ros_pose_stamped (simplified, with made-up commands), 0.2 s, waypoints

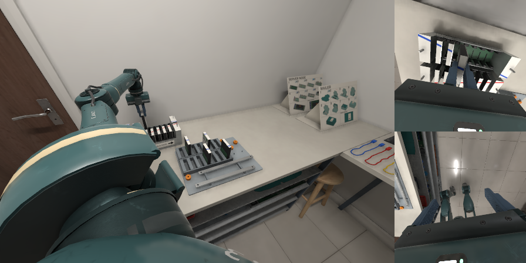R 398 -123 313, 0 0 -100, 0 -100 0, 110. L 220 792 172, 0 0 -100, 97 -25 0, 14. Base. Head 54 36. Camera 81 71 534, 48 65 -59, 81 -59 0
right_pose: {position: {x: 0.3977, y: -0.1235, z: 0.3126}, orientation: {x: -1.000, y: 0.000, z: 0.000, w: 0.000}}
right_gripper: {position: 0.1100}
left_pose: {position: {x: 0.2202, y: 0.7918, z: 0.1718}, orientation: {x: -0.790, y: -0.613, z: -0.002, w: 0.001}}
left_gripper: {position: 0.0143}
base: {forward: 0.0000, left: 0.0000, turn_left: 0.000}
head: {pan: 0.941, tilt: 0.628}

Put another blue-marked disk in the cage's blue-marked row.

right_pose: {position: {x: 0.3975, y: -0.1236, z: 0.3127}, orientation: {x: -1.000, y: 0.000, z: 0.000, w: 0.000}}
left_pose: {position: {x: 0.2199, y: 0.7922, z: 0.1399}, orientation: {x: -0.790, y: -0.613, z: -0.003, w: 0.000}}
left_gripper: {position: 0.0003}
head: {pan: 0.939, tilt: 0.628}
